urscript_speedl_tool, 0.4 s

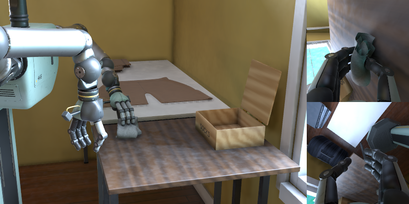R -192 503 1133, -3 100 2, -84 -3 54, 31, tips 0 -25 145, 23 24 147, 0 24 146, -23 24 146. L -112 622 1624, 35 65 -67, -30 76 58, 15, tips 0 18 143, 23 -11 146, 0 -14 147, -23 -10 145. Base. Camera 677, 0 31 95, 100 0 0

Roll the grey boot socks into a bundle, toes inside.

speedl(in_tool([0.000, -0.001, 0.001, 0.00, 0.00, 0.00]), a=5) # right
rq_move(191) # right
set_thumb([0.000, 0.000, 0.000]) # right
set_index([0.000, 0.000, 0.000]) # right
set_middle([0.000, 0.000, 0.000]) # right
set_ring([0.000, 0.000, 0.000]) # right
speedl(in_tool([-0.001, 0.008, -0.002, 0.10, -0.03, -0.01]), a=5) # left
rq_move(216) # left
set_thumb([0.000, 0.023, 0.010]) # left
set_index([0.000, -0.028, 0.006]) # left
set_middle([0.000, -0.028, 0.006]) # left
set_ring([0.000, -0.030, 0.005]) # left
set_base([0.000, 0.000, 0.000])
